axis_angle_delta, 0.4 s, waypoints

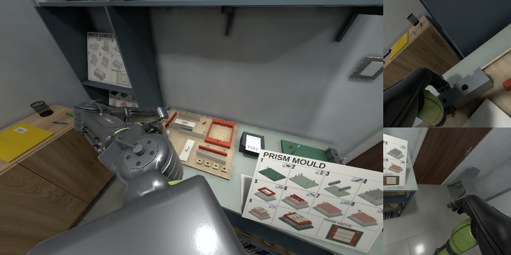R 329 -377 1211, 0 0 -100, 100 1 0, 96, tips 15 -12 123, 21 106 124, 4 106 125, -13 107 122, -28 104 102. L 62 704 836, 0 1 -100, 70 -71 -1, 25, tips 14 -26 124, 22 -66 125, 4 -66 125, -10 -42 56, -22 -42 51. Base. Head 66 43. Camera 53 78 1430, 30 67 -68, 91 -41 0

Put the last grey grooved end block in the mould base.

right position: 0.0 0.0 0.0; rotation: 0.11 0.58 -0.81 0.6; thumb: 0.0 0.0 0.0
left position: -0.1 -0.1 0.8; rotation: 0.17 -0.01 0.99 0.3; gripper: 1.1; thumb: 0.7 -4.3 -2.1; index: -0.1 2.3 -0.9; middle: 0.1 2.2 -1.1; ring: 0.0 0.0 0.0; little: 0.1 0.0 0.0
base: 0.0 -0.1 0.0
head: -0.2 0.0
